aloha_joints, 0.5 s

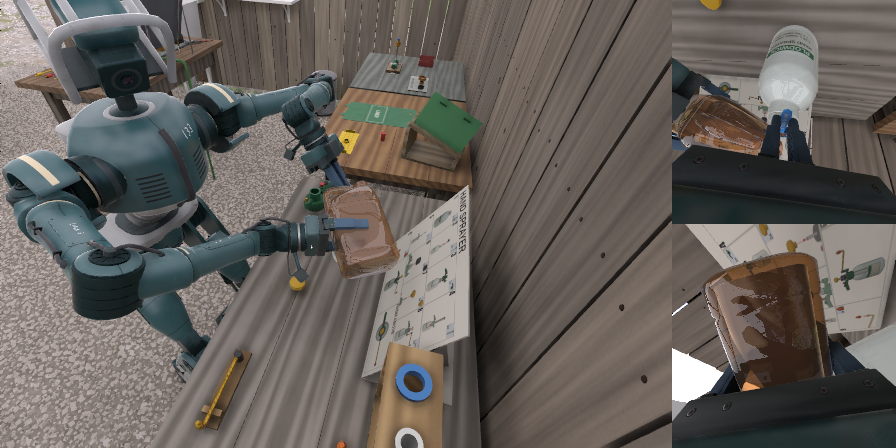R joints 97 14 -115 103 -15 -51 -132, 553 116 216, 78 62 -5, -23 22 -95, 90. L joints 96 65 -78 134 -111 88 70, 442 233 235, 61 1 -79, -3 100 -1, 11. Torso joints 303. Base. Camera 774 -383 746, -36 64 -68, 86 51 3
[1.676, 1.127, -1.354, 2.334, -1.942, 1.536, 1.222, 0.10, 1.698, 0.244, -2.007, 1.791, -0.264, -0.890, -2.310, 0.82, 0.303, 0.000, 0.000, 0.000]

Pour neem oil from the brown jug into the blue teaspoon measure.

[1.677, 1.128, -1.354, 2.337, -1.943, 1.537, 1.224, 0.00, 1.687, 0.247, -2.000, 1.793, -0.277, -0.896, -2.298, 0.73, 0.303, 0.000, 0.000, 0.000]
